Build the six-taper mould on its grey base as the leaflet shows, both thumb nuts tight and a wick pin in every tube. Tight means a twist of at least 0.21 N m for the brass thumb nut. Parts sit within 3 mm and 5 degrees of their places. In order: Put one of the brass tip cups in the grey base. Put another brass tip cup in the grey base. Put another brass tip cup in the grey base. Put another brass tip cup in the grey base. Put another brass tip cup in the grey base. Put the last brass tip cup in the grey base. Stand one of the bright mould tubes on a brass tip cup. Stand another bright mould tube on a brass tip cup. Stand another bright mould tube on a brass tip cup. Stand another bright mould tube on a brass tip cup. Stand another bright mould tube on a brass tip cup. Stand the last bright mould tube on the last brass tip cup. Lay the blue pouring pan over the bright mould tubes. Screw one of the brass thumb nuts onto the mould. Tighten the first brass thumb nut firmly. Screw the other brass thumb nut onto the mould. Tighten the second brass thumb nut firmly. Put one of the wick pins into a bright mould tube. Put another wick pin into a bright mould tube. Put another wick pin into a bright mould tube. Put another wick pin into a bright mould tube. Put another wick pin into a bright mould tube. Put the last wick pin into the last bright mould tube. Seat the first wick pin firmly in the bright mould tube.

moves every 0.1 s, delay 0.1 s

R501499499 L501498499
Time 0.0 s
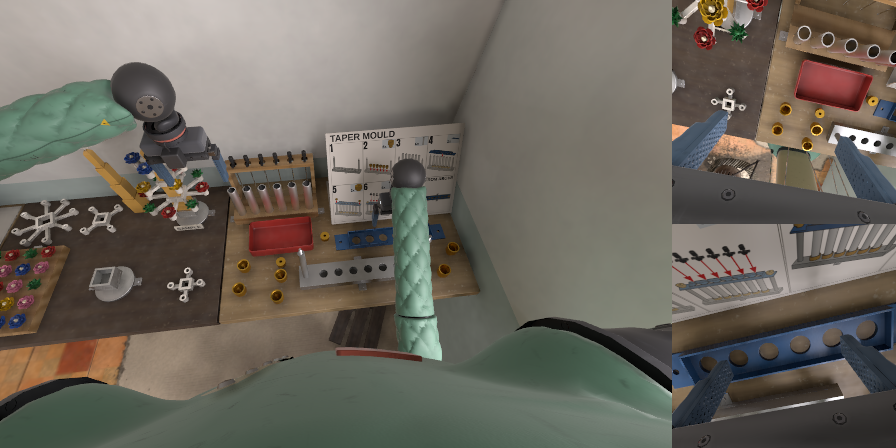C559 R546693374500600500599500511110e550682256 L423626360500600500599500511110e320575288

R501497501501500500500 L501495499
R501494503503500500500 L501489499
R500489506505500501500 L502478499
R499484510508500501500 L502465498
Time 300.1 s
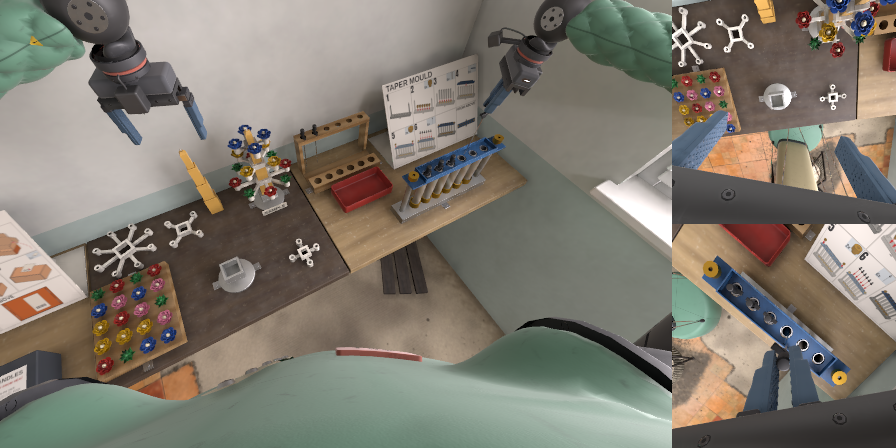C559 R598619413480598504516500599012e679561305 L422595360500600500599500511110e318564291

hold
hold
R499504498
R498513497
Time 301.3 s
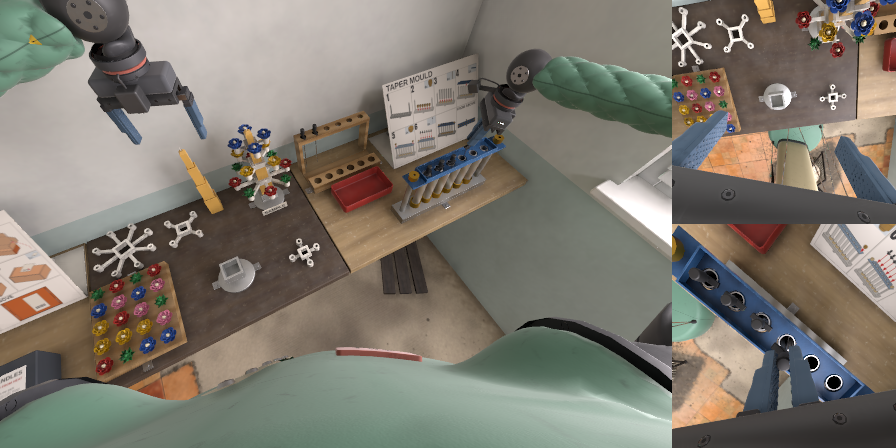C559 R598650413479598504516500599012e677569307 L422594359500600500599500511110e318564291

R499514499
R499511499
R499509499
R499507498
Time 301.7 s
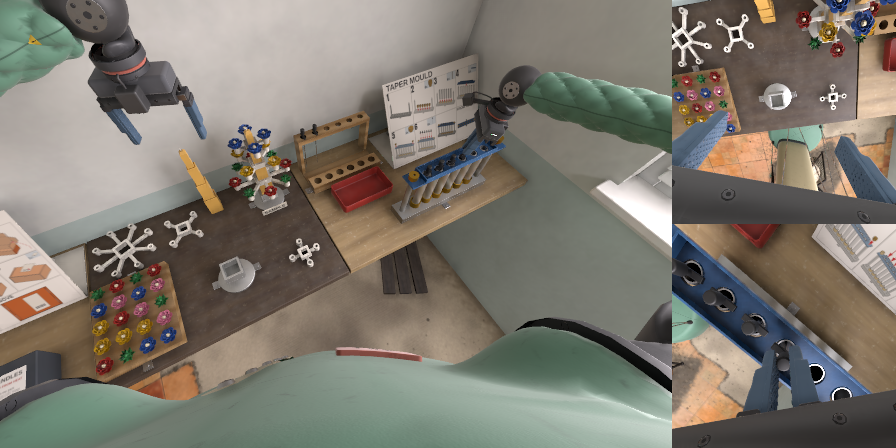C559 R598657413480598504516499599012e677571307 L422594359500600500599500511110e318564292

hold
R499500499
hold
hold
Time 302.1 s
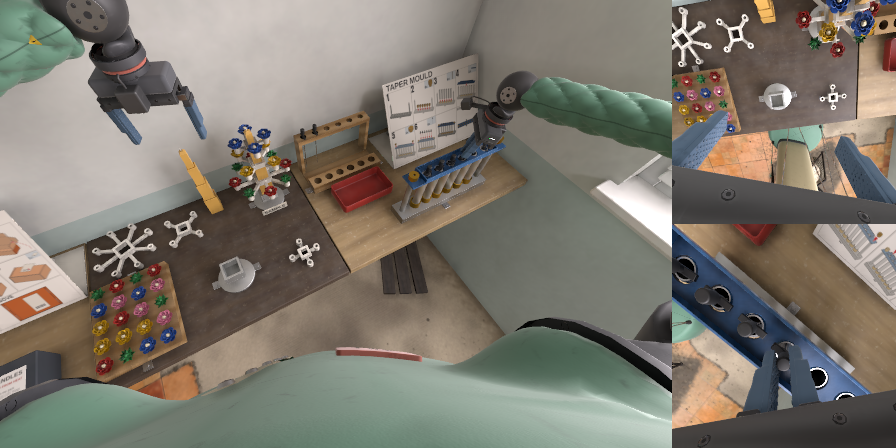C559 R598659413480598504516499599012e676572308 L422594359500600500599500511110e318564292

R499497499500500500516
hold
hold
hold
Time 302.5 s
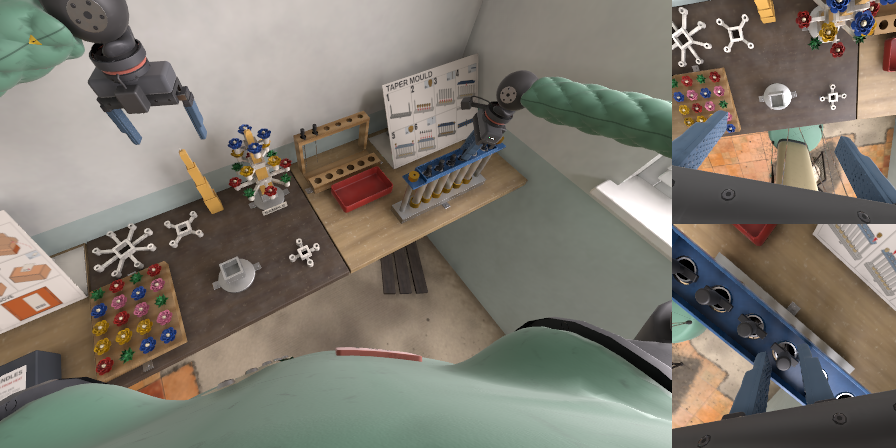C559 R598658413479598504516500599028e676572308 L422594360500600500599500511110e318564292

R499497498
R499491498
R498482499
R493472501500504500500
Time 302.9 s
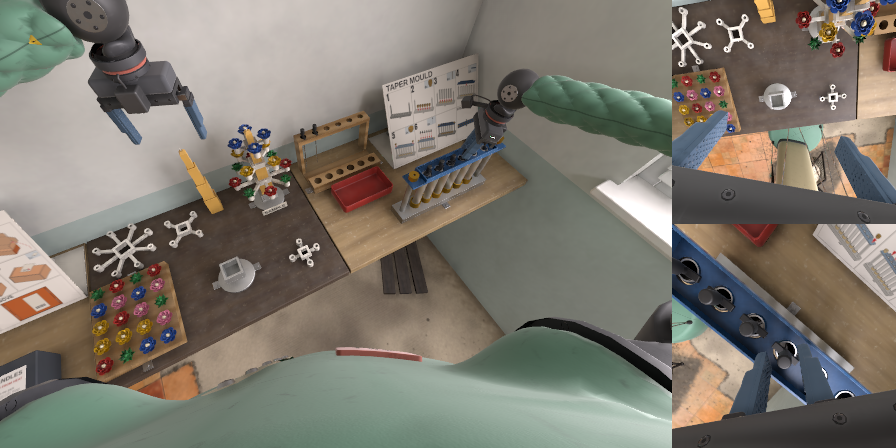C559 R597655413479598504516499599028e677571307 L422594359500600500599500511110e318564291

R485468504500510500500
R470471509500515500500e487499522
R456478514500517500500
R449485517500518500500
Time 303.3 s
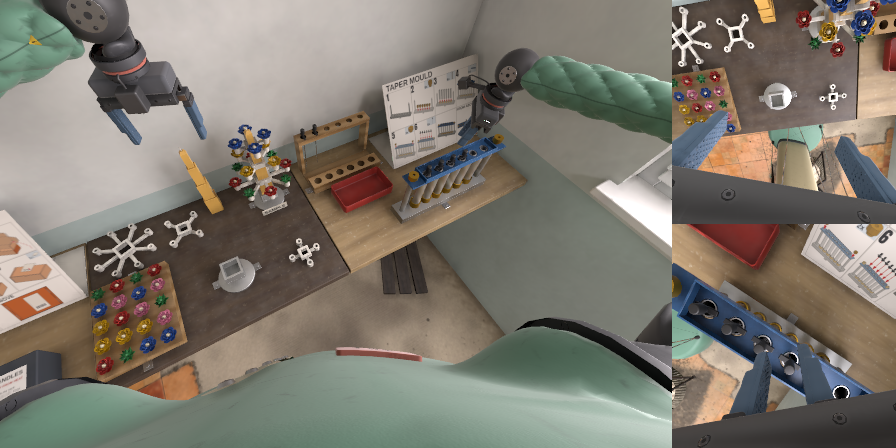C559 R586645417480598508534500594028e673570314 L422594360500600500599500511110e318564292

R448491517500519500500
R446494517500520500500
R447496516500519500500e466513540
R447497515500519500500e463511541
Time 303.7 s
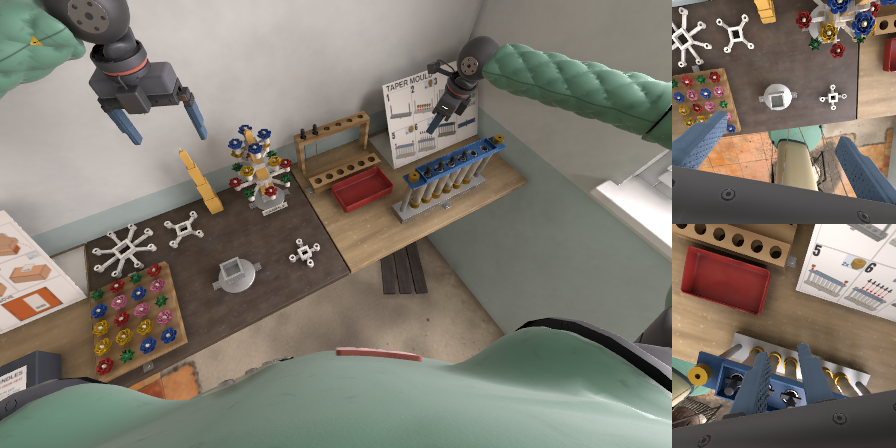C559 R562642425484598513562500579028e663574328 L422595359500600500599500511110e319564291

R449498515501519500500
R447498515501519500500
R448499515500519500500
R447498515500520500500e452512538
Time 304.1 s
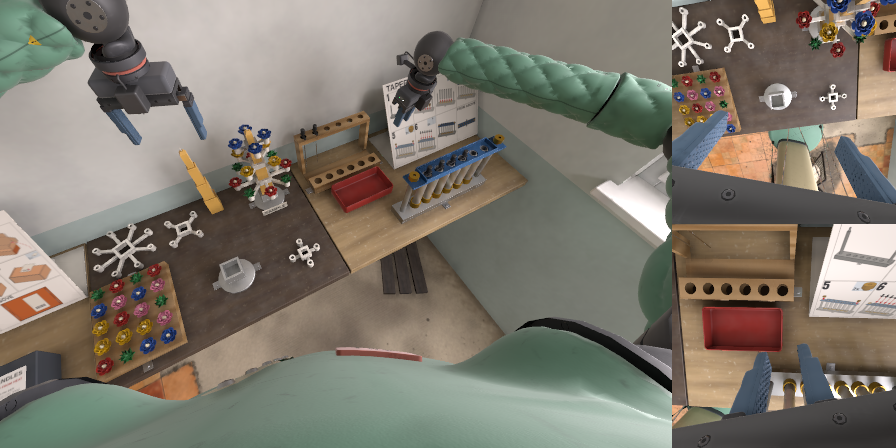C559 R543642432488598516579500561028e648579342 L422594359500600500599500511110e319564291

R446499515500520500500e450510536
R449499515501519500500e450510533
R447499514501519500500e447510532
R449500513500519500500
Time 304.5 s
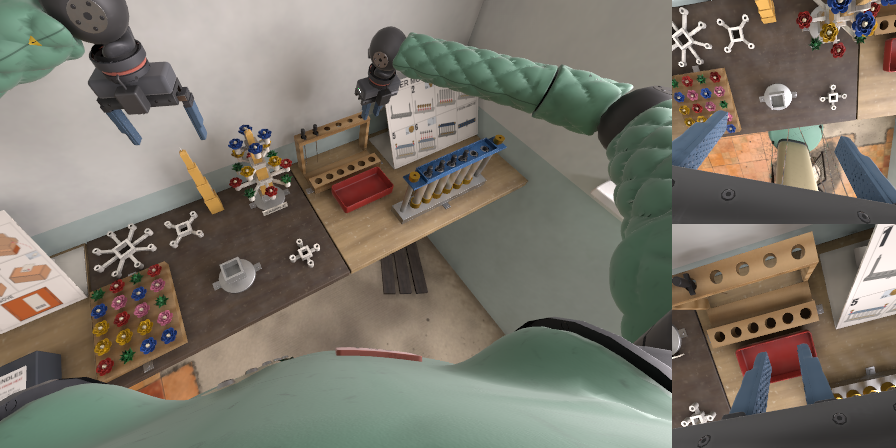C559 R521642438493598519593499536028e629582355 L422595359500600500599500511110e319564291

R449501513500519501500
R450503513501519500500
R449505514501519500500e438509523
R451509513500519500500e438508520
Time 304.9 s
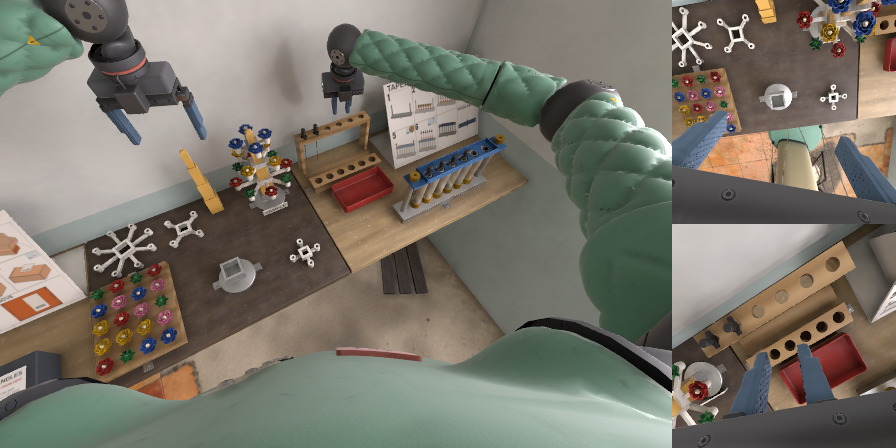C559 R499644445499598521600499509028e608586365 L422595359500600500599500511110e319564291

R454515512500518501500
R467522508501516500500
R479525505501513500500
R492522501501507500500
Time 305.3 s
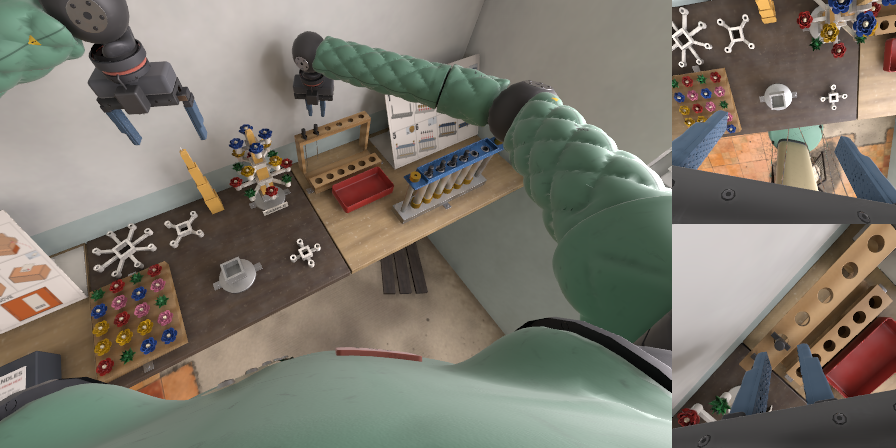C559 R484655449504598520599499484028e590591369 L423595359500600500599500511110e320564291

R500513499
R502506499
R502501499500500501500
hold
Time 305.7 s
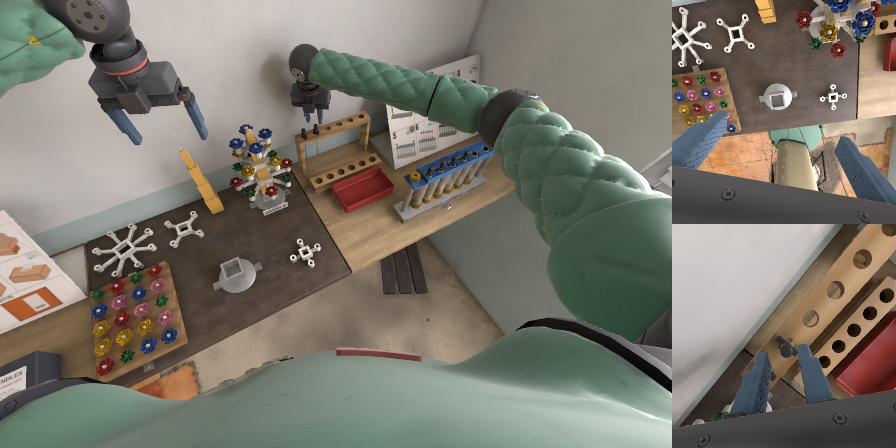C559 R483657449503598520599500483028e588593368 L423594359500600500599500511110e320564291

hold
hold
hold
R502499499
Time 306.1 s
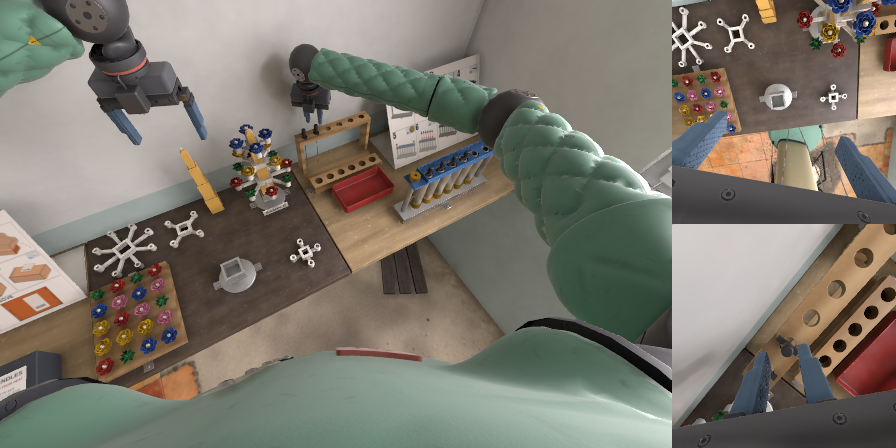C559 R483657449503598520599500483028e588594368 L423595359500600500599500511110e320564291

R504499499
hold
hold
hold
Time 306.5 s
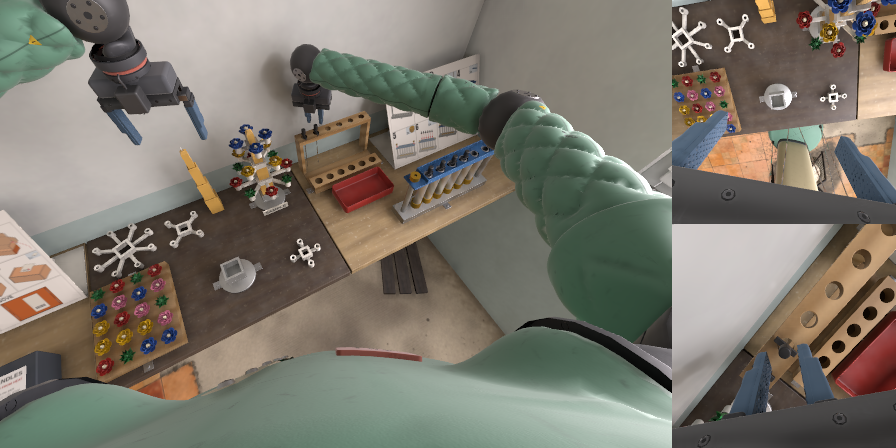C559 R484658449503598520599500484028e589594368 L423595359500600500599500511110e320564291

hold
R501502499
R501507499
R501513499
R501515500e487505501
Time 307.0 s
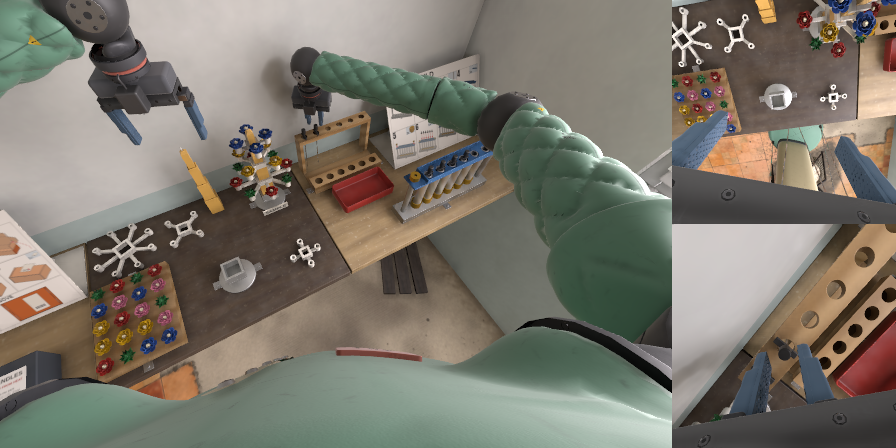C559 R484661449503598520599500483028e588595368 L423595359500600500599500511110e320564291

R501512499
R501506499
hold
hold
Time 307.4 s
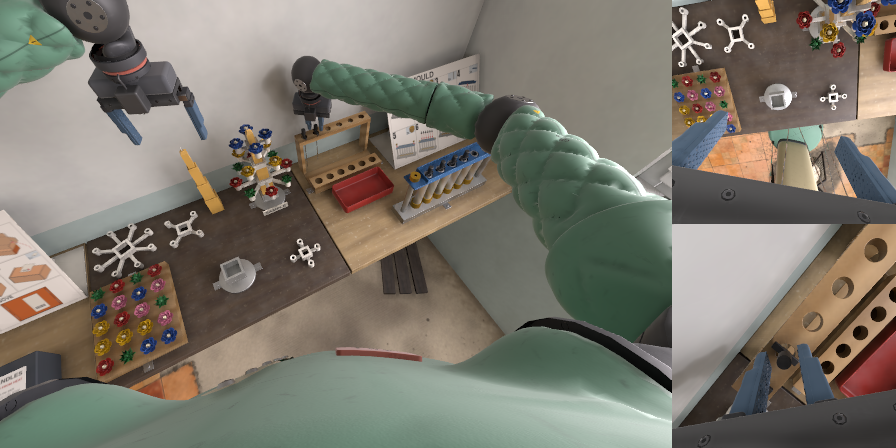C559 R484665449503598520599500484028e588596367 L423595359500600500599500511110e320564291

R501498499500500500472
hold
hold
hold
hold
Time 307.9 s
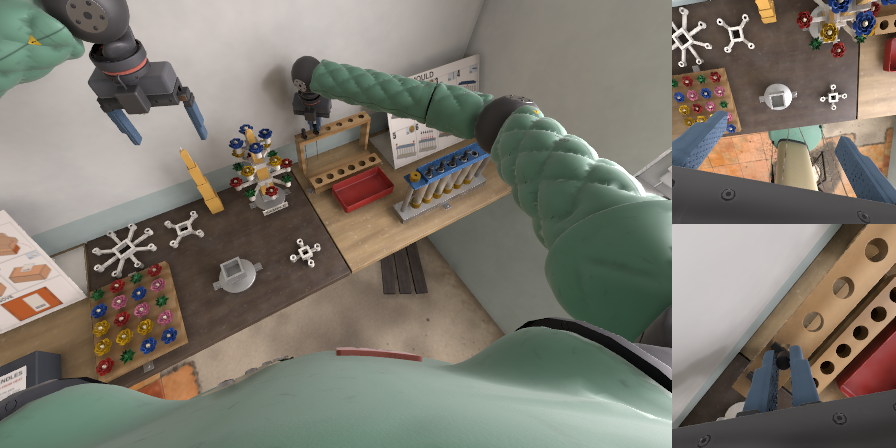C559 R484665450503598520599500484012e587596367 L423595359500600500599500511110e320564291

hold
R502498499
R501491499
R501480499500499500500
R501465498500495500500
R501452498500490500500
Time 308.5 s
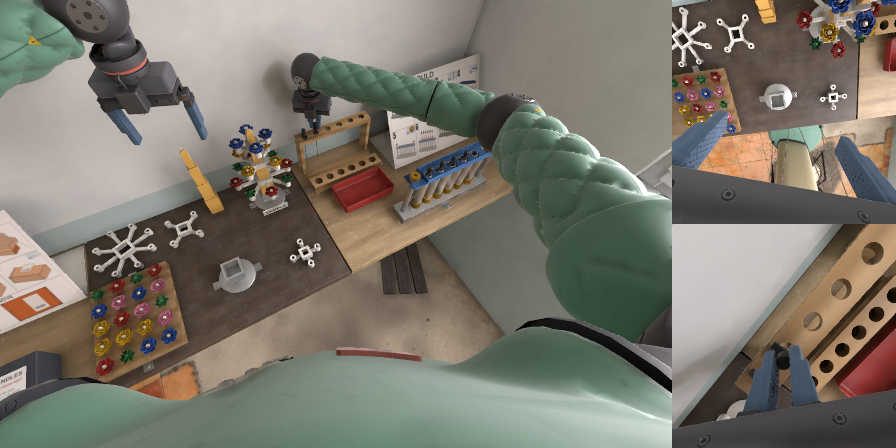C559 R484660449503598520599500485012e589593368 L423595359500600500599500511110e320564291

R500445499500487500500e501475508
R501443499500486500500e500472509
R501443499500485500500e499473508
R502447498500486500500e499477506
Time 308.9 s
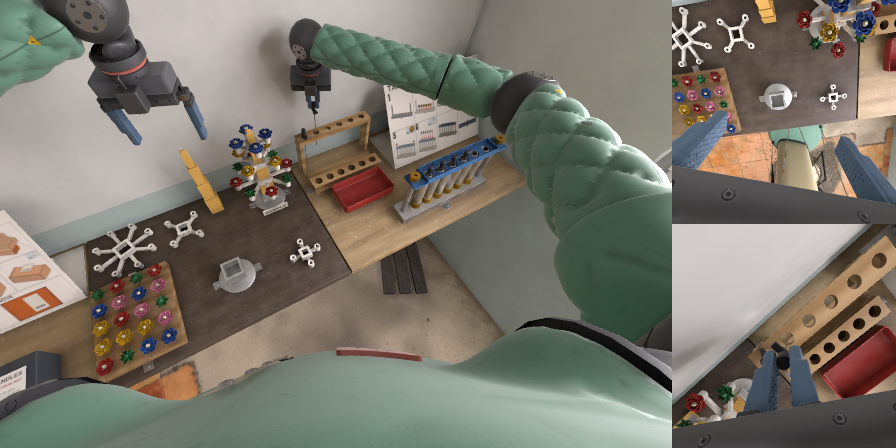C559 R484637449499598521600500504012e593582371 L423594359500600500599500511110e320564291

R512452496500487500500e508480503
R524462494500487500500e518484499
R539471491500486500500
R550478488499486500500
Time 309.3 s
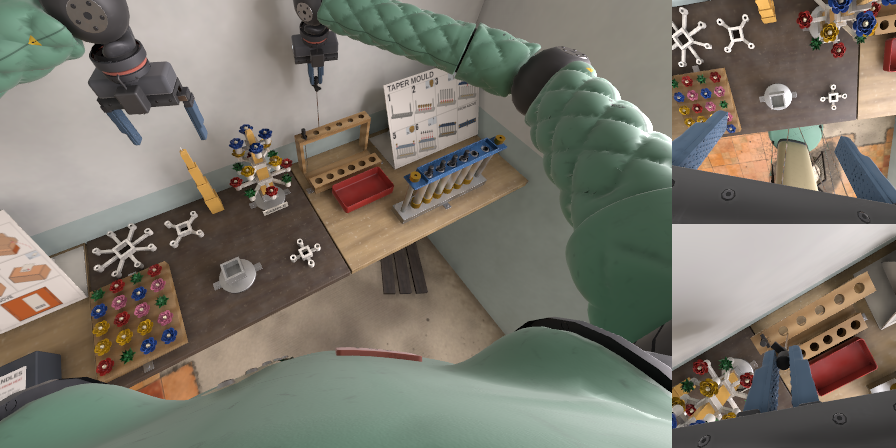C559 R490619448495598521597500524012e604573369 L423595359500600500599500511110e320564291

R556485486499485500500
R554490486500485500500
R554493486500485500500e541496480
R554494486499486500500e540495479
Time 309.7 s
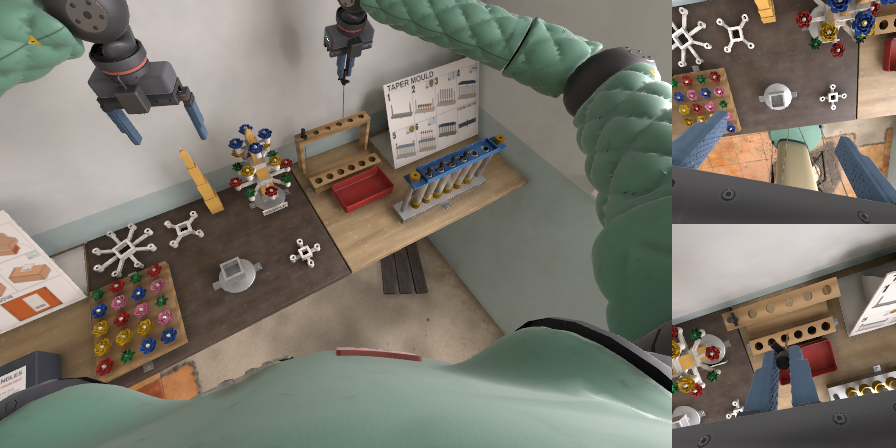C559 R511614443491598519590500544012e625572360 L423594359500600500599500511110e319564291

R555495486499485500500e539497477
R555496486500485500500e538498475
R555495486500485500500e537496474
R556495486500485500500
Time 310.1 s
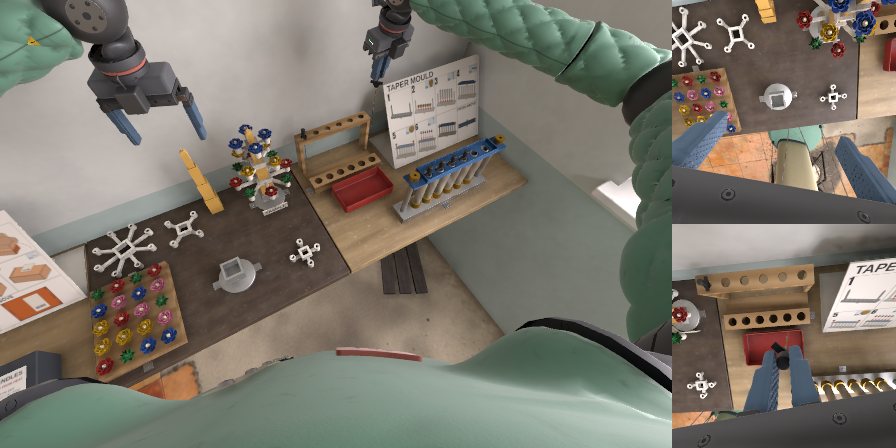C559 R534612437487598517578500563012e644569348 L422595359500600500599500511110e319564291

R555495486500486500500
R555494485500486500500
R555493485499485500500
R554494485499485500500e526493473
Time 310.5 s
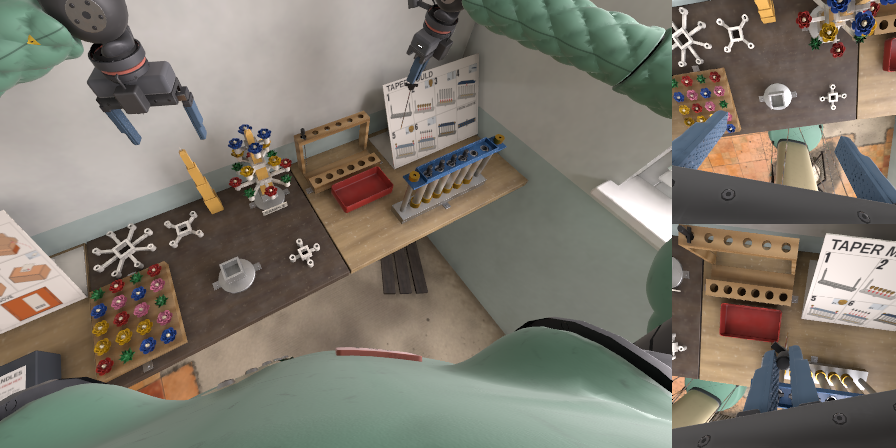C559 R560610431483598513561500580012e659567334 L422594359500600500599500511110e318564291

R553495485500485499500e524492473
R554495485500485499500e523493472
R554496485500485500500e521495472
R553498485500486500500e519495473
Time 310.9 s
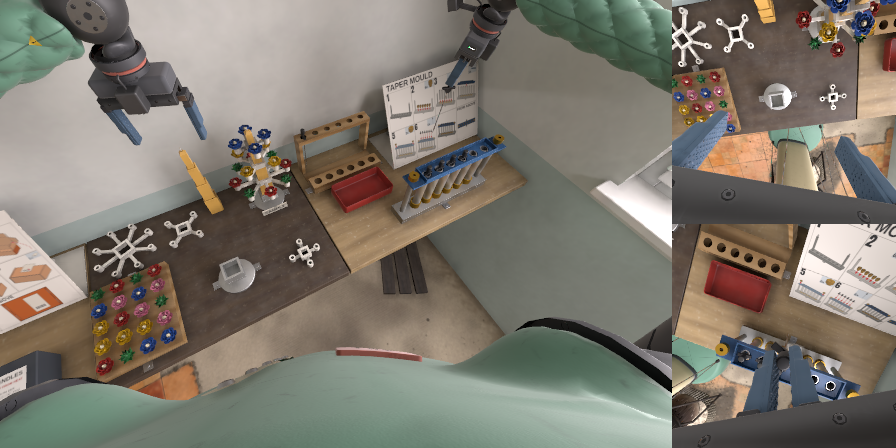C559 R580609426482598509544500590012e671563319 L422595359500600500599500511110e318564291

R553501485500486500500
R550505485500486500500
R541512487500487499500
R531518490500489499500
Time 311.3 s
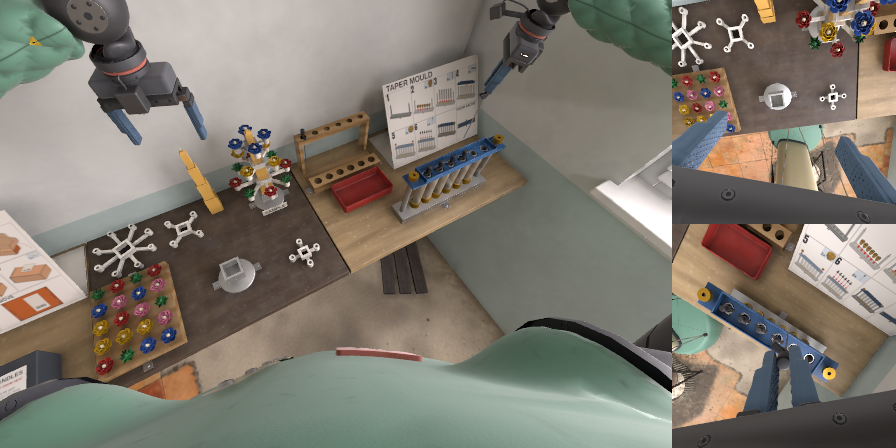C559 R603612419480598505522500597012e679561306 L422595360500600500599500511110e318564292

R515517495500493500500
R505513497500496500500
R499506498
hold
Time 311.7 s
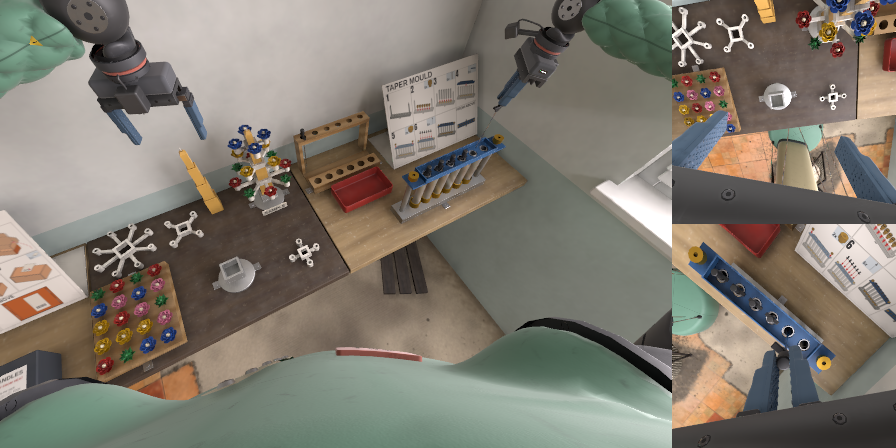C559 R608618418479598503515500599012e680562304 L422595360500600500599500511110e318564291

hold
hold
hold
R499498499
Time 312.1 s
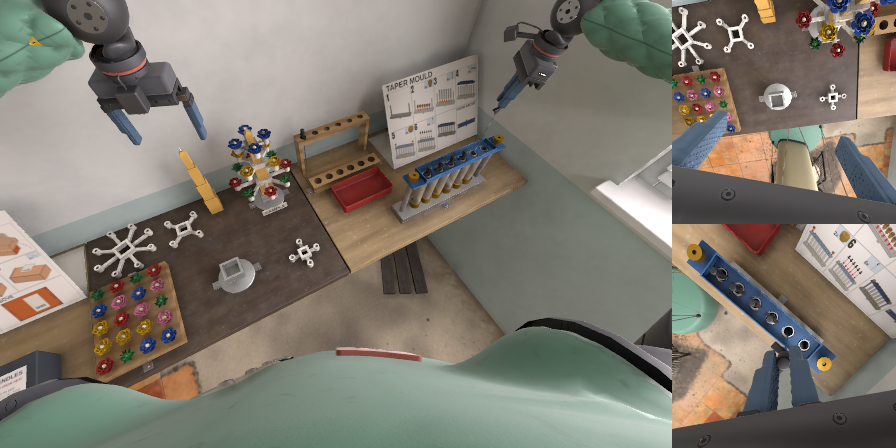C559 R608618418479598503515500599012e680562304 L422595359500600500599500511110e318564291

R497498499
hold
hold
hold
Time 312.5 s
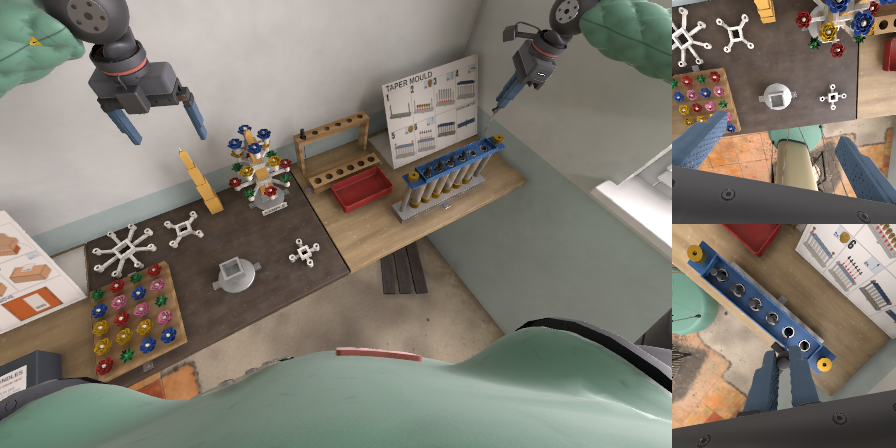C559 R607618418479598503515500599012e680562304 L422595360500600500599500511110e318564291

hold
R499504498
R500513499
R500527499
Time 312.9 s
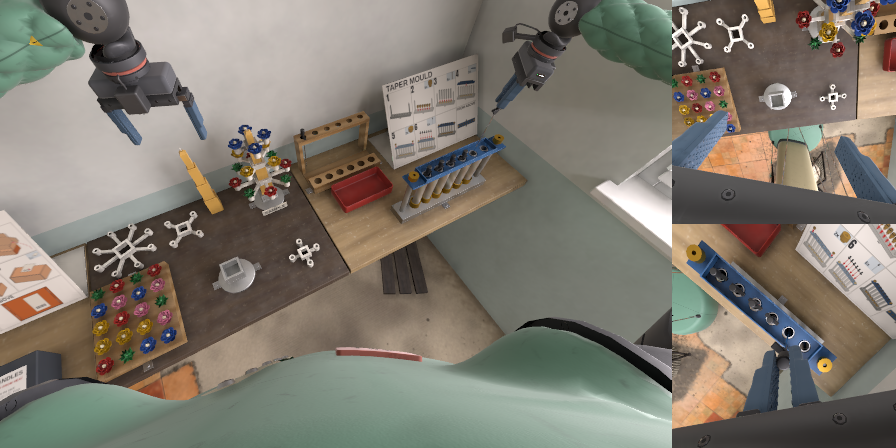C559 R607622418479598503515500599012e680563304 L422595360500600500599500511110e318564292

R499537499e494511509
R499545499e493513510
R499546499e492515510
R499545498
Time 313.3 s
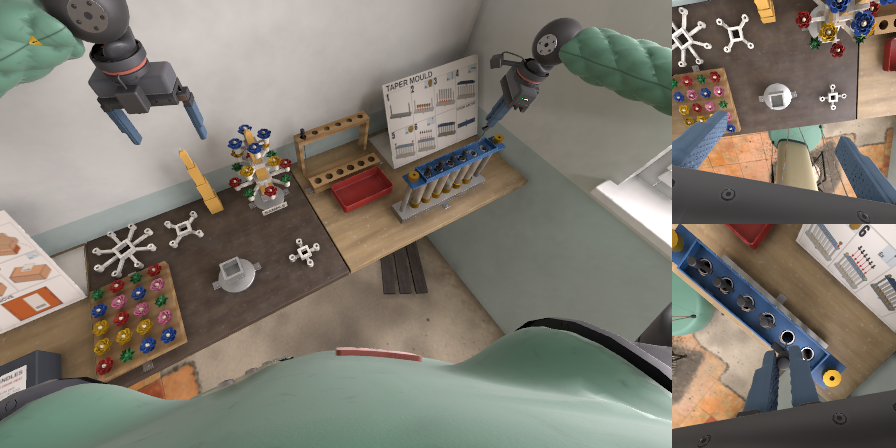C559 R607642418479598503515500599012e678567305 L422595360500600500599500511110e318564291

R499538498
R499529499
R499520499
R499514499
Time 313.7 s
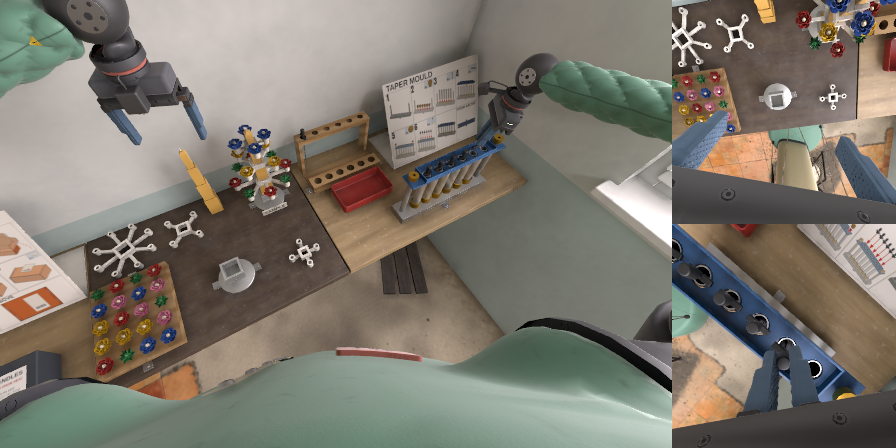C559 R607654418479598503515500599012e677571306 L422595359500600500599500511110e318564291

R499511498
R499509498
R499506499
R499503499
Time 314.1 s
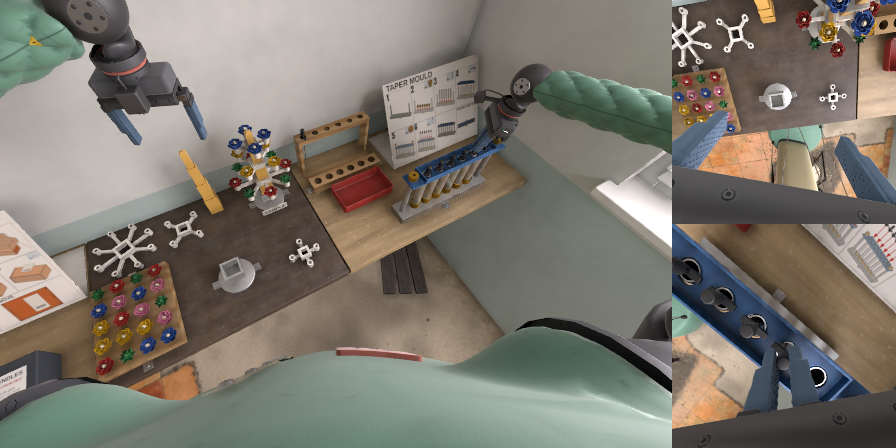C559 R607659418479598503515500599012e677573307 L422595359500600500599500511110e318564291

hold
hold
R499499499500500500516
hold
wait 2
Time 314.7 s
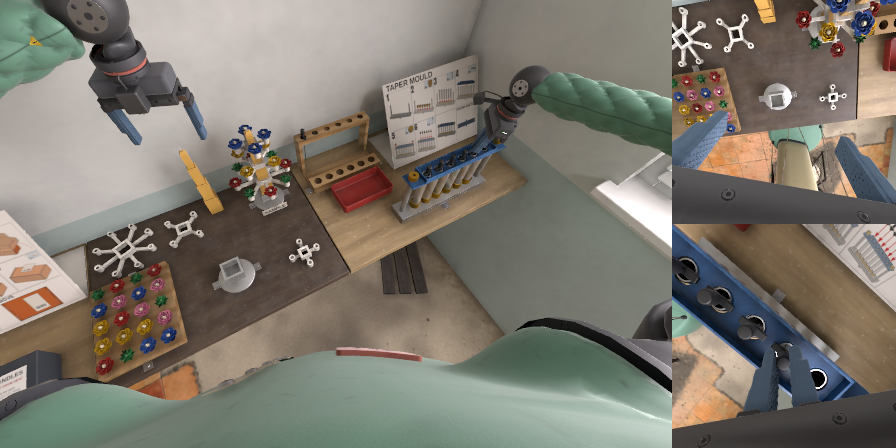C559 R607659418479598503515500599028e676573307 L422595360500600500599500511110e318564292

hold
hold
R499493498
R499485498
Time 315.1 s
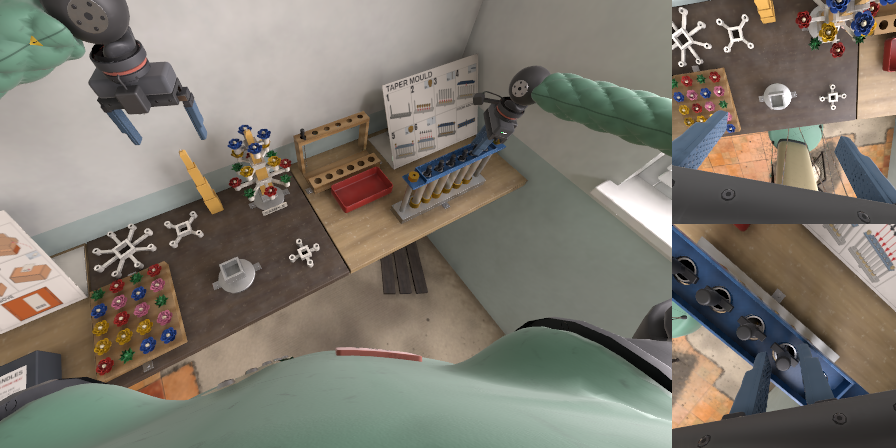C559 R607658418479598503515500599028e676573307 L422595359500600500599500511110e318564291

R496476499500502500500
R489469501500506500500
R475467504500511500500e492496516
R459475506500514499500
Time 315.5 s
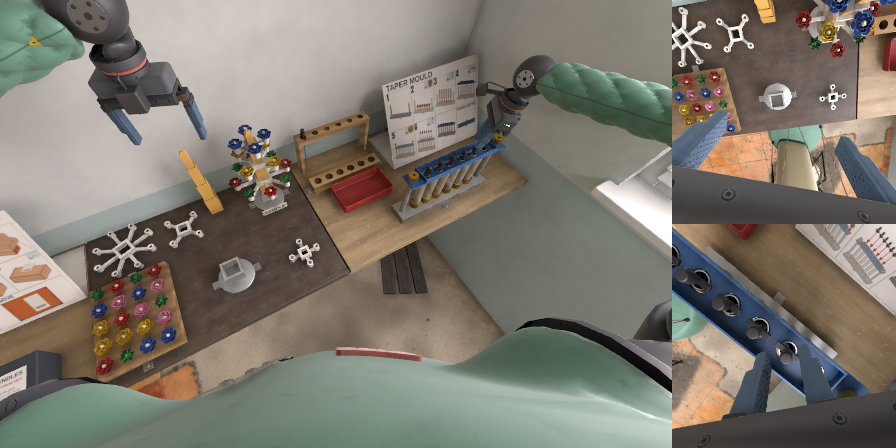C559 R604649419479598505521500598028e676570308 L422595359500600500599500511110e318564291

R448483508500515499500
R443490509500516500500
R443495509500516500500
R445498508500516500500e472511536
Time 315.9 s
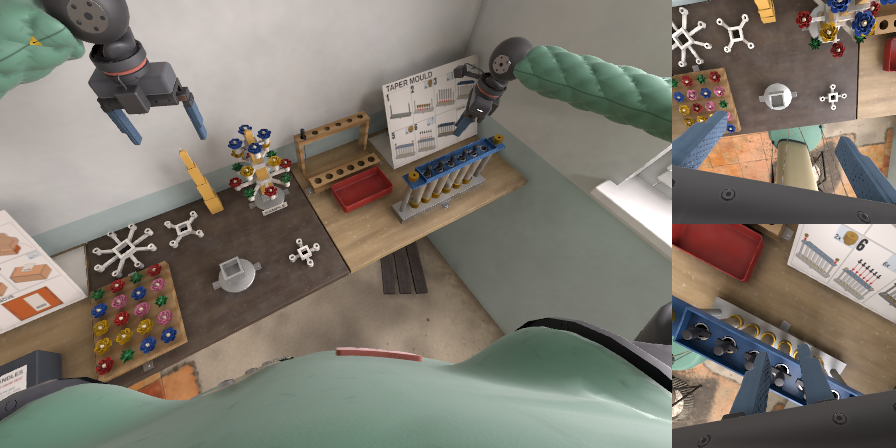C559 R583643423482598509543500591028e669574319 L422595360500600500599500511110e318564292

R444499508501516500500
R445499509501516500500
R445500508500516500500
R443500509500517501500
